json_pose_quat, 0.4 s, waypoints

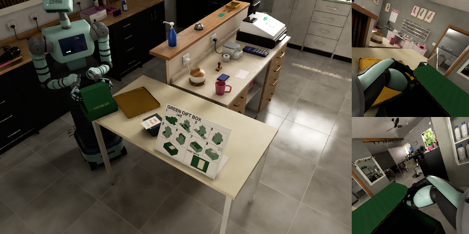R 434 -112 1007, 87 39 -30, 41 -91 1, 0, tips 15 33 104, 20 47 106, 4 46 105. L 427 78 1006, 90 -33 -30, -34 -94 1, 0, tips 15 -33 104, 24 -47 106, 4 -45 104. Base. Camera 2054 -368 2113, -64 40 -65, 55 84 -2
{"right": {"position": [0.434, -0.112, 1.007], "rotation": [0.122, -0.788, -0.171, -0.579], "gripper": 0.000, "thumb": [0.015, 0.033, 0.104], "index": [0.020, 0.047, 0.106], "middle": [0.004, 0.046, 0.105]}, "left": {"position": [0.427, 0.078, 1.006], "rotation": [0.105, 0.794, -0.137, 0.583], "gripper": 0.000, "thumb": [0.015, -0.033, 0.104], "index": [0.024, -0.047, 0.106], "middle": [0.004, -0.045, 0.104]}, "base": [0.000, 0.000, 0.000]}

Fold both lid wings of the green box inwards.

{"right": {"position": [0.418, -0.110, 0.970], "rotation": [0.127, -0.790, -0.175, -0.573], "thumb": [0.017, 0.051, 0.097], "index": [0.017, 0.031, 0.099], "middle": [0.004, 0.039, 0.102]}, "left": {"position": [0.412, 0.072, 0.971], "rotation": [0.109, 0.794, -0.144, 0.580], "thumb": [0.014, -0.048, 0.098], "index": [0.016, -0.029, 0.099], "middle": [0.004, -0.043, 0.103]}}
